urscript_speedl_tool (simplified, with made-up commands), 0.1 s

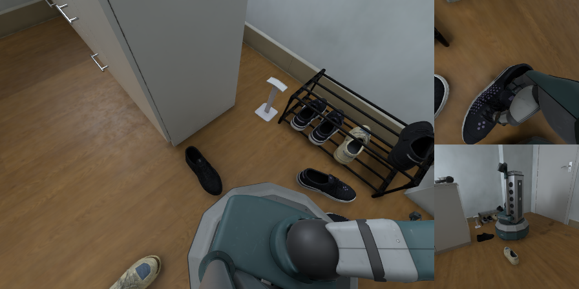R 596 840 26, -47 80 38, 62 60 -50, 43, tips 16 18 125, 21 76 125, 4 76 125. Base. Head 20 63. Camera 948, 0 89 45, 100 0 0

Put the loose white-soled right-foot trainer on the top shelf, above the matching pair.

speedl(in_tool([0.000, 0.000, 0.000, 0.00, 0.00, 0.00]), a=5)
rq_move(146)
set_thumb([0.000, 0.032, -0.003])
set_index([0.000, -0.027, 0.000])
set_middle([0.003, -0.033, -0.001])
set_base([0.000, 0.000, 0.00])
set_head([0.00, 0.00])
